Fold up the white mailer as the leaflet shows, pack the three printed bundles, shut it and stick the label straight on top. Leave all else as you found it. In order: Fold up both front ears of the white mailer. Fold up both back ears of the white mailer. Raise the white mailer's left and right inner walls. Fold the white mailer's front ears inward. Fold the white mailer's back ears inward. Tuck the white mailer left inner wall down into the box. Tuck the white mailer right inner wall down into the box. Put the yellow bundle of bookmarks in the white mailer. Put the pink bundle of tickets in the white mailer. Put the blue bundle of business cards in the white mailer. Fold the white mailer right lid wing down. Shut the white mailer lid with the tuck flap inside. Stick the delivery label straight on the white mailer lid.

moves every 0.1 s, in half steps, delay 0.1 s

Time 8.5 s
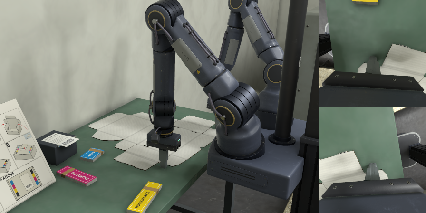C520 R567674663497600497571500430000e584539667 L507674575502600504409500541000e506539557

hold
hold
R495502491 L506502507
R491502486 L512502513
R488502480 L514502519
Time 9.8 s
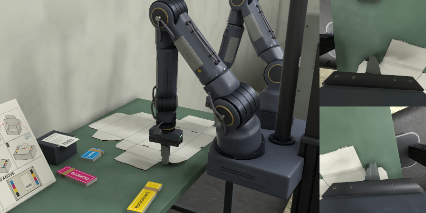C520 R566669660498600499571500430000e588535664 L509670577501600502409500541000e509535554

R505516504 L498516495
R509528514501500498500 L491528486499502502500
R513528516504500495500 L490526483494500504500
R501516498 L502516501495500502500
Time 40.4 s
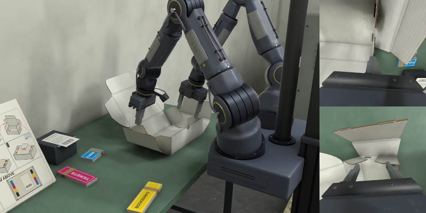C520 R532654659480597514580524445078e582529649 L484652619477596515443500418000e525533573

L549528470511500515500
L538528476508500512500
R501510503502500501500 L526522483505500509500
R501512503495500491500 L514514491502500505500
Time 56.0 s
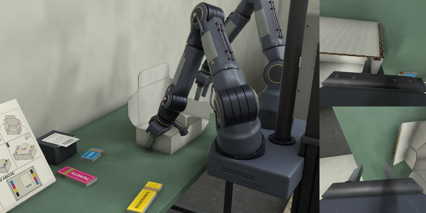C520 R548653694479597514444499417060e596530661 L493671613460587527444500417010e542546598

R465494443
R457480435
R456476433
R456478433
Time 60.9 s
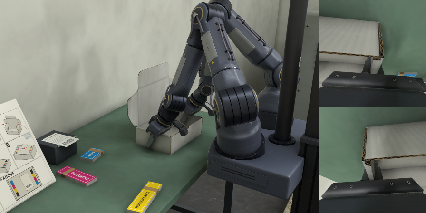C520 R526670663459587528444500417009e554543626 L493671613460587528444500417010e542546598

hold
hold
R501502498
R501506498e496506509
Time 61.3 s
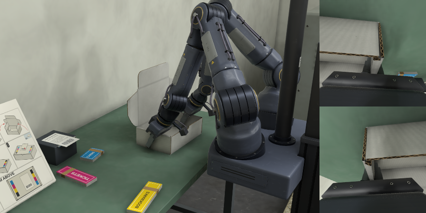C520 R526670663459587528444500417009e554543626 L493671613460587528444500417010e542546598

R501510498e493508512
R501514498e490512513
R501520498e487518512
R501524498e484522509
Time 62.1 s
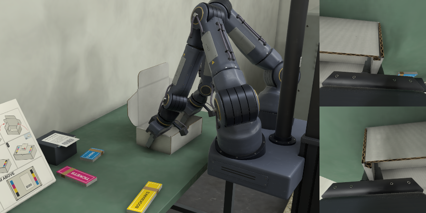C520 R526671663459587528444500417009e554544629 L493671613460587528444500417010e542546598

R501536498499500502508
R498534499
hold
hold
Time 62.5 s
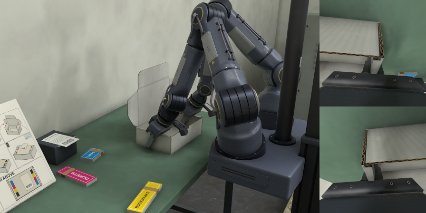C520 R527672662462589526444500417010e555544631 L493671613460587528444500417010e542546598

hold
hold
hold
R496514500505500509540 L500504496501500503540
R496500499505500509540 L500502496501500503540
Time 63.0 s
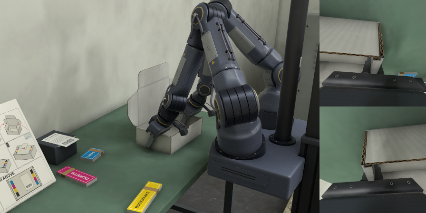C520 R527672662462589526444500417010e555544631 L493671613460587528444500417010e542546598

R494492500507500509540 L500500496501500503540
R496484499505500509540 L500490494501500503540
R508458490503500508540 L511462489501500503540
R523428486504502506540 L524430484501500503540
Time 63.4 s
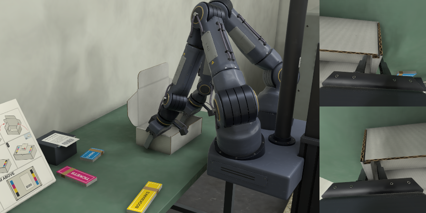C520 R527668661460588527444500417038e558540628 L493668612459587527444500417049e544543595

R528406483503500503540 L527408481501500503531
R527404491497504501528 L517404473500502500500
R539424511475526497500 L507422438493518497500
R551450529452548491500 L497448400484536496500
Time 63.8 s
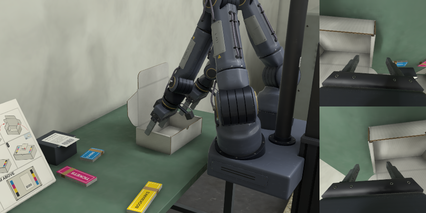C520 R535648661464590522434492425080e580525628 L497648601462588528436498423080e548526574

R553462539442558490500 L493462383481546494500
R552464536442558488500 L495466384481546494500
R542464530446552489500 L494474386483544495500
R528468526450548491500 L493482394483544495500e483508349
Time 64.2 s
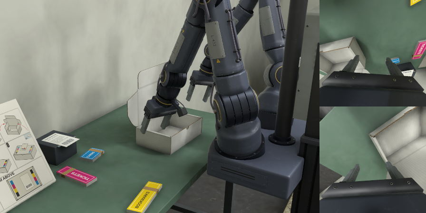C520 R545640669475597495410475465080e601522647 L496641577475593527415492449080e536519533

R517472526452546491500 L491490399481546494500
R507472525454544492500 L493500405479548494500
R499472525454544490500 L492510402478550496500
R490470526452548491500 L491514393476554495500
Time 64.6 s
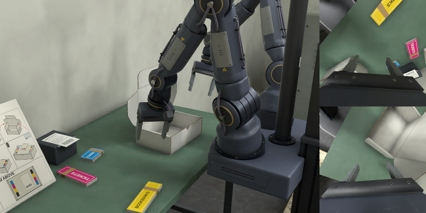C520 R546635674476593474403475501080e602525653 L494641559486597520403491478080e538521517

R479466530444556490500 L489516377475560492500
R471462536440560489500 L487520370473564491500
R465460538438560488500 L486528367473564493500
R474470526454544492500 L490556395478550496500
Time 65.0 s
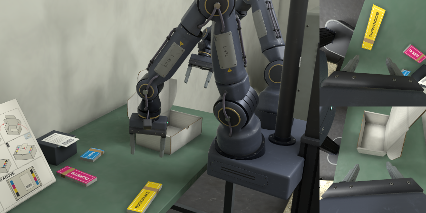C520 R539627681466579449412494548080e594531662 L492646533498600506403497523080e535522516

R489486511479520498500 L495592438486530497500
R498496499496504500500 L498586473
L499544491497504501500
hold
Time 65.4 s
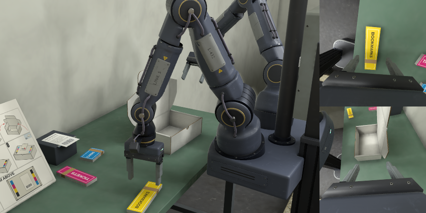C520 R537625683463574444417500556080e593533664 L491661525500600500407500536080e518528521

R504500500 L503498499
hold
hold
hold
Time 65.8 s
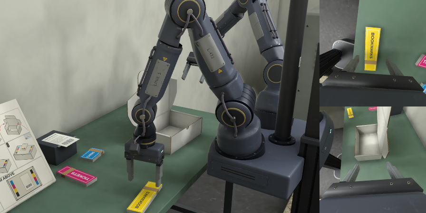C520 R538626683463574444417500556080e593533664 L491660525500600500407500537080e518528522

R503500497
L501500498
hold
R503498499
hold
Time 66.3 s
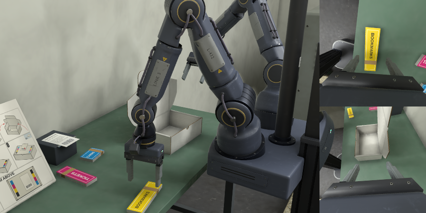C520 R538626683463574444417500556080e593533664 L491660524500600500407500537080e518528522

L503502499500500500503
L507514494
L510528491500498500500
L507536492
L503536497
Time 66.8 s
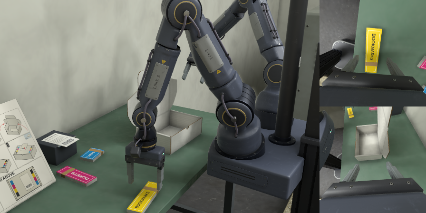C520 R538626683463574444417500556080e593533664 L492666523500600500407500536083e513531522

L501534498
L502532501
L503520499
hold
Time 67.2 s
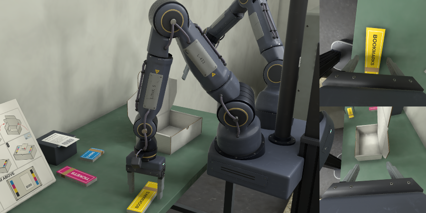C520 R538626683463574444417500556080e593533664 L492672523500600500407500536083e506536522

hold
hold
hold
L500504500500500500460
L500510500500500500460
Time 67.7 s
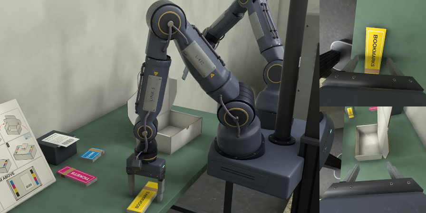C520 R538626683463574444417500556080e593533664 L492673523500600500407500536083e506537522

L500508500500500500460
hold
L503500499
L503500499500500500470
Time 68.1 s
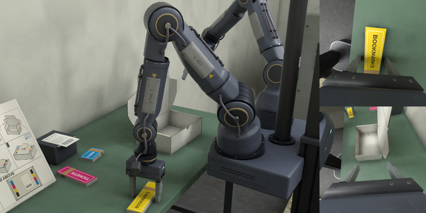C520 R538626683463574444417500556080e593533664 L492674523500600500407500536057e505538522

hold
L500498500
L500492500
L503482499
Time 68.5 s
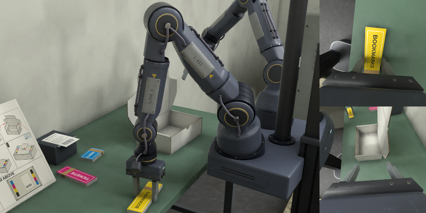C520 R538626682463574444417500556080e593533664 L492673523500600500407500536048e505537522

L503464499
L503444499
L503428499
L502428501
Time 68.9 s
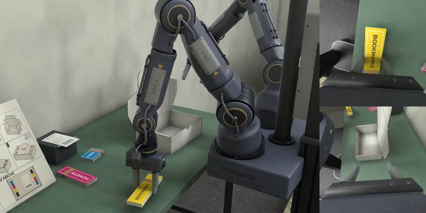C520 R538626682463574444417500556080e593533664 L492663523500600500407500536047e516529521

L502450501
hold
hold
hold
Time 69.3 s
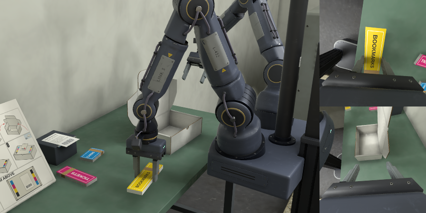C520 R538626683463574444417500556080e593533664 L492657523500600500407500536047e523526520

L499474536500504500500
L498452575500508500500
L498460607500510500500
L499482622502512501500
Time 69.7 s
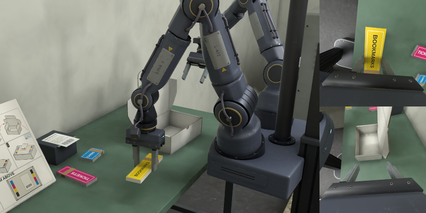C520 R538626682462574444417500556080e593533664 L492650537500600500408500540047e528523522

L497494630502512501500
L500496629500512500500
L499494631500512500500
L497494630503514499500
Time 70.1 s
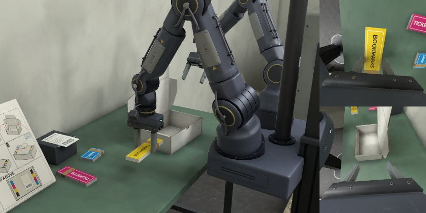C520 R538626683463574444417500556080e593533664 L491649565500600499412500548047e522525536

L500494629503514499500
L507494628502512501500e491516582
L528496623
L549498619502502501500
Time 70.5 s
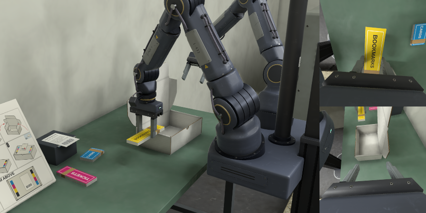C520 R538626683463574444417500556080e593533664 L493648592500600500416500555047e520528552

L562498615
L566498610
L566498608
L566502608
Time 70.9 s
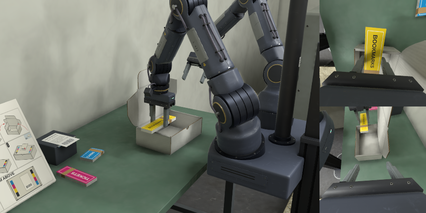C520 R538626683462574444417500556080e594533664 L506648617500600500416500555047e525530568

L560526597
L547556577e517546587
L526590543e504558581
L508608512
